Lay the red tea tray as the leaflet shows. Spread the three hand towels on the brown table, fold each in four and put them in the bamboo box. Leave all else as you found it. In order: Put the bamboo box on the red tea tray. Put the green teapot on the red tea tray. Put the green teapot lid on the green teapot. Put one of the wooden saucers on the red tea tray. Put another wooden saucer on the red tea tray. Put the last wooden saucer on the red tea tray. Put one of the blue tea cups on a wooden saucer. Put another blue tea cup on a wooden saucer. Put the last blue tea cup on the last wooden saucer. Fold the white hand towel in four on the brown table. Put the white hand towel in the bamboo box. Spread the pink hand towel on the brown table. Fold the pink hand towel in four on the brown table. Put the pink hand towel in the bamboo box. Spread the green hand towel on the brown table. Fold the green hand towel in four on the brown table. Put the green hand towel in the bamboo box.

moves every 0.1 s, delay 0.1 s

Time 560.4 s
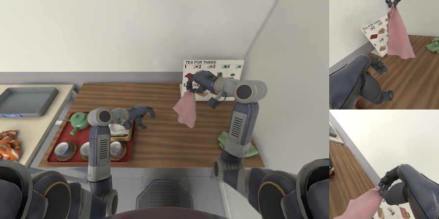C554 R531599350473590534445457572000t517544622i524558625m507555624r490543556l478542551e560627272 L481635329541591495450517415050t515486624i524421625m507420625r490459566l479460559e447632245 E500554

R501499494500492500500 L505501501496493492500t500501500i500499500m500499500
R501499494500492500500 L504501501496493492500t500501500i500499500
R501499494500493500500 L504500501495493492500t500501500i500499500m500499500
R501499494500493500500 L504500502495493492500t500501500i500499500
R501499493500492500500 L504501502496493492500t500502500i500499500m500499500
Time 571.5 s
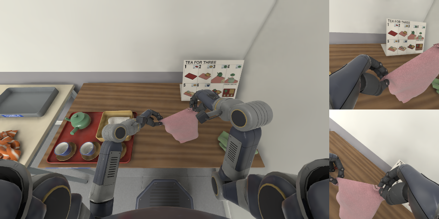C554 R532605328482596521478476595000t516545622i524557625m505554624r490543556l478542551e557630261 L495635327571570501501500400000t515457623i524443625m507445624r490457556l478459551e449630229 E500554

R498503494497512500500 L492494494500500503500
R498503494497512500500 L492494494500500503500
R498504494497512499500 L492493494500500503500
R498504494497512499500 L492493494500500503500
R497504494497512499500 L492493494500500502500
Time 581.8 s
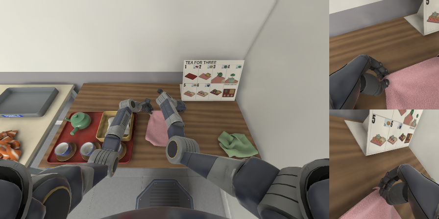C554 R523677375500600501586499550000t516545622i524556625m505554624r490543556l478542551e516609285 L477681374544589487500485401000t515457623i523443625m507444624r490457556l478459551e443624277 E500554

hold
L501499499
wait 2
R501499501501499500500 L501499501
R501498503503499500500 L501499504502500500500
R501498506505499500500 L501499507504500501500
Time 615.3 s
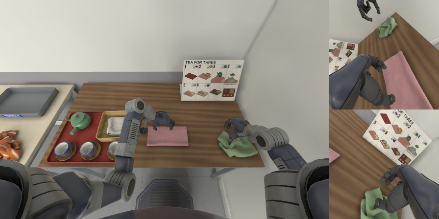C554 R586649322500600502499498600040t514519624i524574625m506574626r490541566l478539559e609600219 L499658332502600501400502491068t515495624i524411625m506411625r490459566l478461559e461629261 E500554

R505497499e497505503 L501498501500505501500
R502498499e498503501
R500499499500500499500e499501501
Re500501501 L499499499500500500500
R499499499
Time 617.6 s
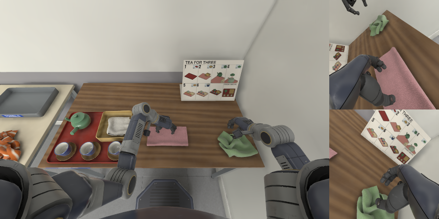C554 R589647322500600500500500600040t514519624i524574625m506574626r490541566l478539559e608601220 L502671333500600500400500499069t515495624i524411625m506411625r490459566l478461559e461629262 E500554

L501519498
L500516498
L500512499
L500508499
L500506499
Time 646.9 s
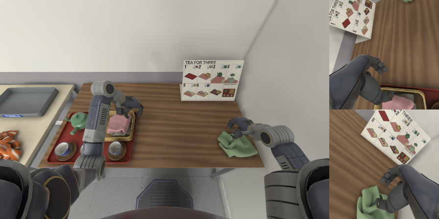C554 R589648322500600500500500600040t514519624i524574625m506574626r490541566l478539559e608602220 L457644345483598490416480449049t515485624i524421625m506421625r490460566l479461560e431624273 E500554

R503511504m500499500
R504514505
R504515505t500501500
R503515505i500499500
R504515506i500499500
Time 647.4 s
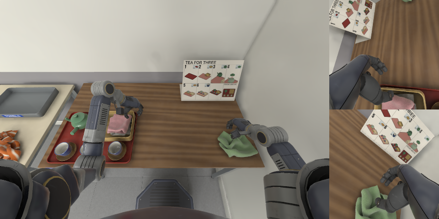C554 R591655325500600500500500600039t515520624i524574625m506573625r490541566l478539559e607604222 L457644345483598490416480449049t515485624i524421625m506421625r490460566l479461560e431624273 E500554

R504516506
R504516506m500499500
R504515505
R505515505
R504515505
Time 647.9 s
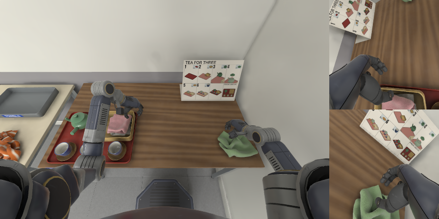C554 R594664328500600500500500600037t515521624i524573625m506573625r490541566l478539559e606606225 L457644345483598490416480449049t515485624i524421625m506421625r490460566l479461560e431624273 E500554

R504515505
R504516505500499500500t500501500i500499500
R502516504
R501516502
R500517501
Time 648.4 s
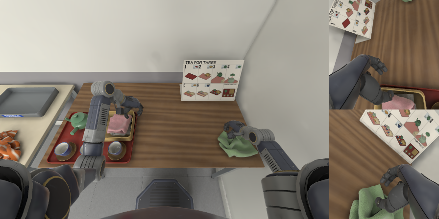C554 R596673332500600500499500600036t515521624i524572625m506572625r490541566l478539559e606608229 L457644345483598490416480449049t515485624i524421625m506421625r490460566l479461560e431624273 E500554

R500517501
R500517500
R500515500
R500511500
R499508499
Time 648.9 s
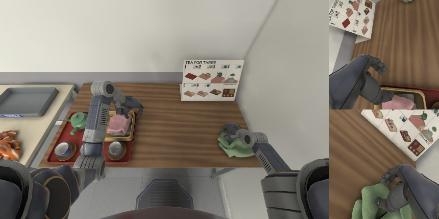C554 R596682332500600500499500600036t515521624i524572625m506572625r490541566l478539559e604611231 L457644345483598490416480449049t515485624i524421625m506421625r490460566l479461560e431624273 E500554

R499505499
R499503499
hold
hold
R500499499
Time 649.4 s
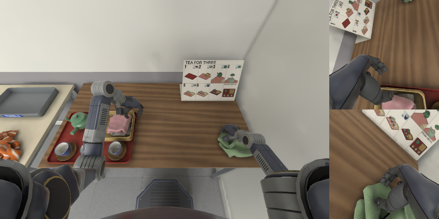C554 R596685333500600500499500600036t515521624i524572625m506572625r490541566l478539559e603611232 L457644345483598490416480449049t515485624i524421625m506421625r490460566l479461560e431624273 E500554

hold
R501500498
R501501496
R501502496t499500501
R501501497
R501501497
Rt499498500
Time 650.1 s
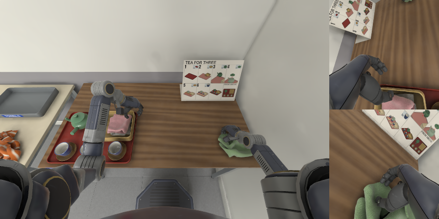C554 R597685332500600500499500600034t515523625i524572625m506572625r490541566l478539559e603611231 L457644345483598490416480449049t515485624i524421625m506421625r490460566l479461560e431624273 E500554

R500502499t499497500
Rt499496500
hold
Rt499496500
hold
R500502499t499498500
Rt500507499i500497500m500496499r500500499
R500502498t501515497i499493499m500492498r500500497l501500498
Rt502523494i499489497m499489496
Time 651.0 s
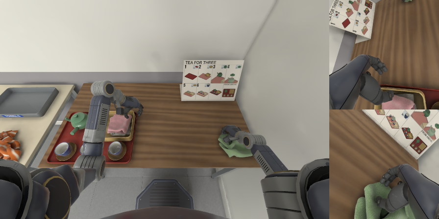C554 R597686331500600500499500600031t515524624i524571625m506570625r490541565l478539559e603611231 L457644345483598490416480449049t515485624i524421625m506421625r490460566l479461560e432624273 E500554

R500502500t502522493i499489497m499490496r500500497l501501497
Rt501512496m500493498r500500497
Rt500500501i500498501m500498501l501500498
R499500499t499494503i500502501m500501502r500500497l500500498
R499502498t499493504i501502502m500501502l500500498
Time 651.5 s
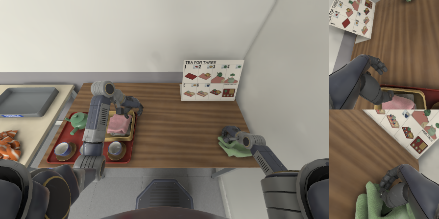C554 R597687331500600500499500600001t517544619i523560623m506560622r491540561l479540555e603611231 L457644345483598490416480449049t515485624i524421625m506421625r490460566l479461560e431624273 E500554

R500503498t499494503r499500497l500500498
Rt499495502r499501498l500501498
R500503499m500501501r499502499l500501499
Rt499496501r500501501l500501501
Rt499495501i501503501m500502501r500500502l501500502
Rt499492502i501505502m500505502r500499504l500500502
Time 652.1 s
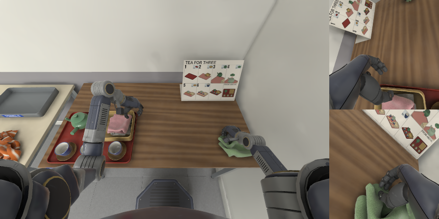C554 R597687332500600501499499600007t516537622i523559624m506560624r490542558l478541553e603611232 L457644345483598490416480449049t515485624i524421625m506421625r490460566l479461560e432624274 E500554

Rt499491502i501507502m500506502l501498504
Rt499491502m500506502
R499503498t500491501i501508501m501506501r500500502l500499504
Rt500492501i501508501r500500502l500500502
R500503499t500493501m501505501r500500502l500500502
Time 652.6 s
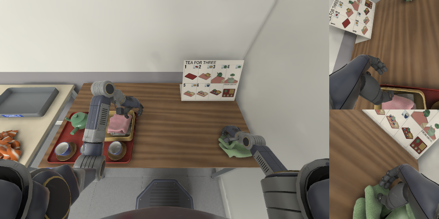C554 R597687332500600501499499600016t515532624i523562625m506564625r490541562l479539557e603611232 L457644345483598490416480449049t515485624i524421625m506421625r490460566l479461560e432624274 E500554

Rt500497501i500503501m500502501r500500503
Rt500506499i500498499m499497499r500500501l501500500
Rt501516496i499493498m499492498r500500498l501500498
R500503498t503525492i498489497m499488496
Rt503521492i499490497m500490496r500500497l501500497
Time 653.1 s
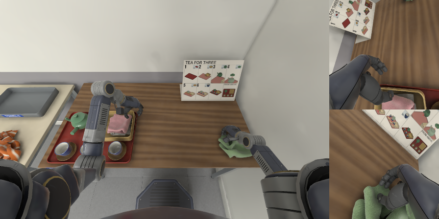C554 R597687332500600500499500600014t515534623i523563624m506564624r490541565l479539559e603611232 L457644345483598490416480449049t515485624i524421625m506421625r490460566l479461560e432624274 E500554

Rt502514494i499492498m500493497r500500497
Rt501510496m500494498l501500497
R500502498t500507497i499495499m500495499r500500497
Rt500504499i500496500m500496500l500500498
Rt500501500i500498500m500498500r500501497l500500498
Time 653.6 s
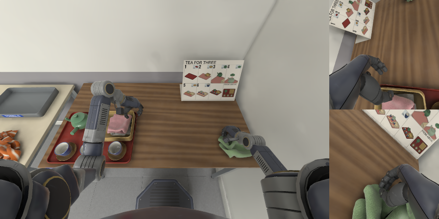C554 R597687332500600501499499600000t516544621i523558623m506559623r490540561l480539555e603611231 L457644345483598490416480449049t515485624i524421625m506421625r490460566l479461560e431624273 E500554

R500503498l500500498
Rt499501501r500501498l500501498
Rt499502500i500498500m500498500
Rt500510496i499494498m500494498r499502499l500501500
R500503498t501518492i499490497m499490496l500501500
Rt502519491i498489496m499489495
R500502498r500501499l500501499
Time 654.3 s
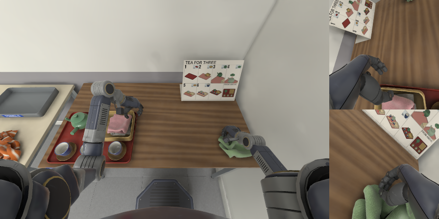C554 R597687332500600501499499600000t516543622i523555624m506557624r490543557l478541552e603611231 L457644345483598490416480449049t515485624i524421625m506421625r490460566l479461560e432624273 E500554

Rt502519491l500501499
R500503498i499490496m500489495
hold
Rt502520491
R500502498
hold
R500503498i498490497m499488495
hold
Rt502520490
Rt502521490i497491496m499487494
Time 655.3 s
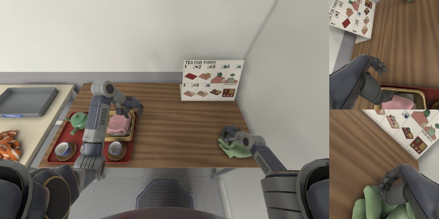C554 R597687332500600501499499600000t516543622i524553624m506557624r490543556l478542551e603611231 L457644345483598490416480449049t515485624i524421625m506421625r490460566l479461560e432624274 E500554

R500503498
Ri498491496
hold
R501501498
R500499498
R500496498
R500492499
R499489499
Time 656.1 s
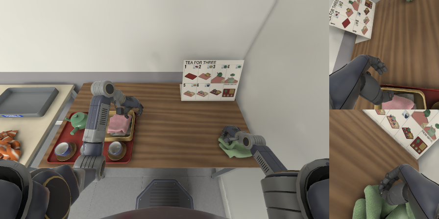C554 R597686331500600500499500600000t516544622i523549623m505557624r490543556l478542551e603611231 L457644345483598490416480449049t515485624i524421625m506421625r490460566l479461560e431624273 E500554

R499487499
R499486499
R499487499t503521490
R498489499
R498490500
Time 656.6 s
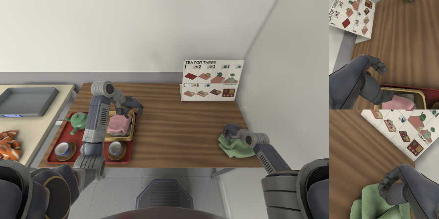C554 R597680331500600500499500600000t516544622i523551623m505557624r490543556l478542551e604610229 L457644345483598490416480449049t515485624i524421625m506421625r490460566l479461560e431624273 E500554

R499492500
R499495499
R499497499
hold
hold
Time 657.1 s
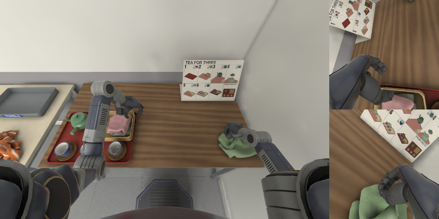C554 R596676331500600500499500600000t516544622i523551623m505557624r490543556l478542551e604609229 L457644345483598490416480449049t515485624i524421625m506421625r490460566l479461560e431624273 E500554

R499496499
R499493499
R498489500501500500500
R498486500
R498483500
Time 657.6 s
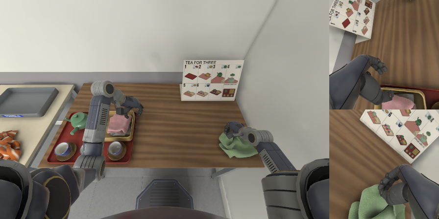C554 R596673332500600501499499600000t516544622i523551623m505557624r490543556l478542551e605609229 L457644345483598490416480449049t515485624i524421625m506421625r490460566l479461560e431624273 E500554

R498482500501499500500
R497482500
R497482500
R497482500501499500500
R497482500
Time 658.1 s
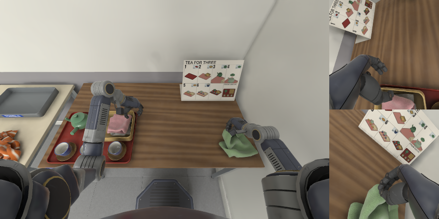C554 R595663332500600502498498600000t516544622i523551623m505557624r490543556l478542551e606607228 L457644345483598490416480449049t515485624i524421625m506421625r490460566l479461560e431624273 E500554

R497482500
R496482500501499500500
R495482501
R495482501502499500500
R495482501502499500500
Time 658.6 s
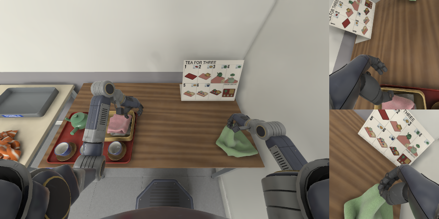C554 R593654333500600504496496600000t516544622i523551623m505557624r490543556l478542551e609604228 L457644345483598490416480449049t515485624i524421625m506421625r490460566l479461560e431624273 E500554

R496482500502498500500
R495482501
R495482501502499500500e501501503
R494482501502499500500e495507503
R495482501502499500500e496505503 L499499499
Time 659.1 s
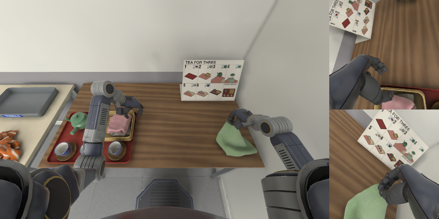C554 R591644334500600507493493599000t516544622i523551623m505557624r490543556l478542551e610603228 L457644345483598490416480449049t515485624i524421625m506421625r490460566l479461560e431624273 E500554

R494482501e502499505
R495483501501499500500e505497505
R495482501502498500500
R495483501
R495485501501499501500e502499505
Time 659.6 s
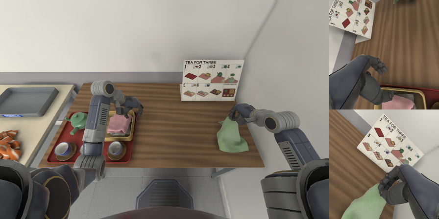C554 R588635335499599510491490599000t516544622i523551623m505557624r490543556l478542551e610603230 L457644345483598490416480449049t515485624i524421625m506421625r490460566l479461560e431624273 E500554

R496487501501499501500e498504504
R497491500501499500500e496506504
R498493500e496507503
R498496499
hold
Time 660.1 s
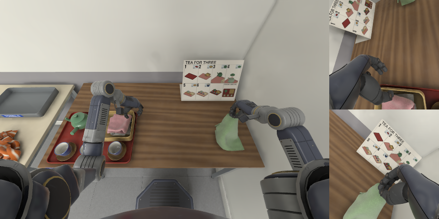C554 R587630336499599512490488599000t516544622i523551623m505557624r490543556l478542551e609605232 L457644345483598490416480449049t515485624i524421625m506421625r490460566l479461560e431624273 E500554

hold
hold
hold
hold
hold
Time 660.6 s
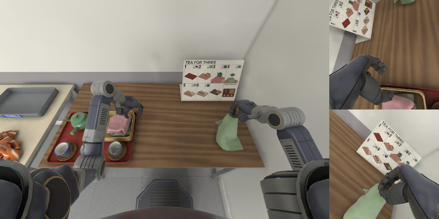C554 R587630336499599512490488599000t516544622i523551623m505557624r490543556l478542551e609605232 L457644345483598490416480449049t515485624i524421625m506421625r490460566l479461560e431624273 E500554

hold
hold
hold
hold
hold
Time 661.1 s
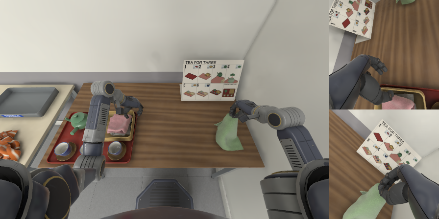C554 R587630336499599512490488599000t516544622i523551623m505557624r490543556l478542551e609605232 L457644345483598490416480449049t515485624i524421625m506421625r490460566l479461560e431624273 E500554

hold
hold
hold
hold
hold
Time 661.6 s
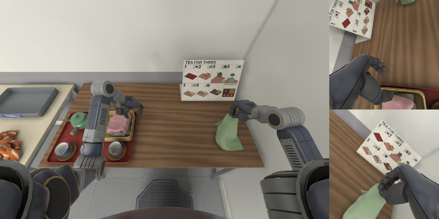C554 R587630336499599512490488599000t516544622i523551623m505557624r490543556l478542551e609605232 L457644345483598490416480449049t515485624i524421625m506421625r490460566l479461560e431624273 E500554

hold
hold
hold
hold
hold
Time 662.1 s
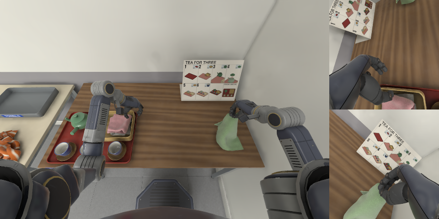C554 R587630336499599512490488599000t516544622i523551623m505557624r490543556l478542551e609605232 L457644345483598490416480449049t515485624i524421625m506421625r490460566l479461560e431624273 E500554

hold
hold
hold
hold
hold
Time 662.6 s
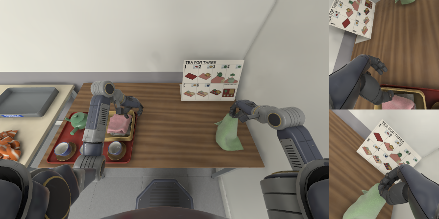C554 R587630336499599512490488599000t516544622i523551623m505557624r490543556l478542551e609605232 L457644345483598490416480449049t515485624i524421625m506421625r490460566l479461560e431624273 E500554

hold
hold
hold
hold
hold
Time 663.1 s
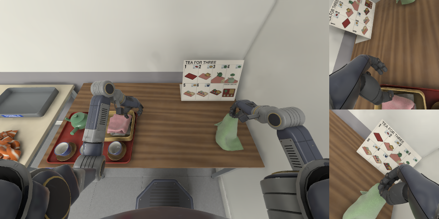C554 R587630336499599512490488599000t516544622i523551623m505557624r490543556l478542551e609605232 L457644345483598490416480449049t515485624i524421625m506421625r490460566l479461560e431624273 E500554

R497501498 L500499499500499499500
R493502497 L500499499500498498500
R489503495499500500500 L501499498500496497500
R487505494 L501498498499495497500
R485506493498500500500 L502498498499494496500
R483506492498500499500 L502498499499493495500t500501500i500499500
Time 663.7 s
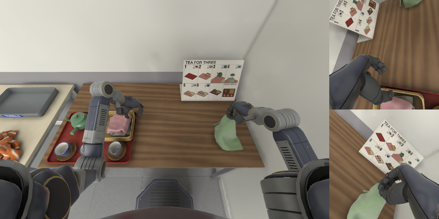C554 R583632334498599511490489599000t516544622i523551623m505557624r490543556l478542551e608607232 L457643345487598488418483445049t515485624i524421625m506421625r490460566l479461560e432625273 E500554

R482507492498500499500 L502498498499493495500
R483507492498500500500 L502498498499493495500
R483507492498500500500 L502498498499492495500
R483507493498500500500 L503498498499493495500m500499500
R483507493498500499500 L503498498499493496500
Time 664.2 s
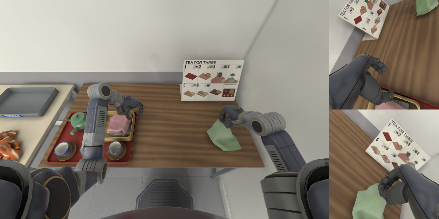C554 R575635331499600507490493599000t516544622i523551623m505557624r490543556l478542551e605610232 L459643344497599486424488436050t515486624i524420625m506421625r490460566l479461560e433626270 E500554

R483507492498500500500 L502498499498493496500
R482506492498499500500 L502499499498493495500
R482506493498500500500 L502499498499493495500t500501500i500499500
R482504495498500500500 L502498498499493495500
R482502496498500500500 L502498498499493495500
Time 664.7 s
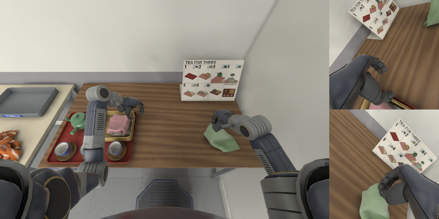C554 R565640327500600503489497599000t516544622i523551623m505557624r490543556l478542551e601613233 L461642344509598483434493426051t515486624i524420625m506420625r490460566l479461560e435627268 E500554

R482502497498499499500 L503498498499493495500
R482501498499498499500 L503498498499493495500m500499500
R482498499500498500500 L502498498499493495500
R482496500500498500500e498503513 L502498498499493495500
R482495501500498500500e498503516 L502499498499493496500
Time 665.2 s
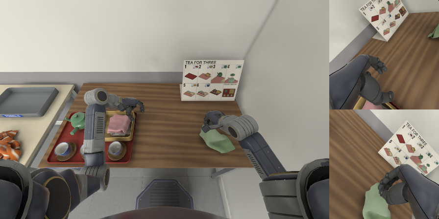C554 R555640326500600501487499599000t516544622i523551623m505557624r490543556l478542551e599616238 L463641343520596483444497417052t515487624i524419625m506419625r490460566l479461560e437628265 E500554

R483495501500498500500e494506515 L503499498499493496500
R489497501e483513506
R496498500500499500500e472518496
R500499499e467519492
Re465517492
